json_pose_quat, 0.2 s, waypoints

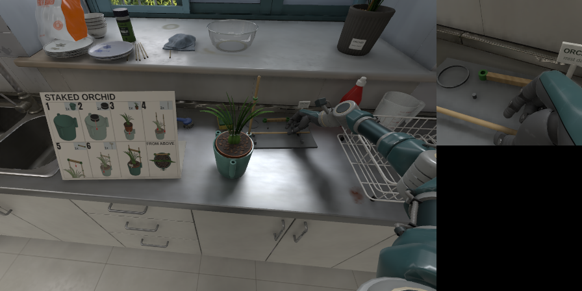R 635 -468 45, 13 56 -82, 97 -25 -1, 10, tips 15 29 125, 15 65 126, 6 44 74, -10 41 66, -21 39 60. Base. Head -15 46. Camera 131 -27 578, 67 -17 -72, -26 -97 0
{"arm": {"position": [0.635, -0.468, 0.045], "rotation": [0.190, -0.753, -0.584, -0.236], "gripper": 0.010, "thumb": [0.015, 0.029, 0.125], "index": [0.015, 0.065, 0.126], "middle": [0.006, 0.044, 0.074], "ring": [-0.010, 0.041, 0.066], "little": [-0.021, 0.039, 0.060]}, "base": [0.000, 0.000, 0.000], "head": [-0.260, 0.806]}

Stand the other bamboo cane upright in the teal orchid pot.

{"arm": {"position": [0.635, -0.466, 0.031], "rotation": [0.188, -0.750, -0.589, -0.235], "gripper": 0.011, "index": [0.015, 0.064, 0.126], "middle": [0.006, 0.044, 0.073], "ring": [-0.010, 0.041, 0.065], "little": [-0.021, 0.039, 0.059]}, "base": [0.000, -0.001, 0.000]}
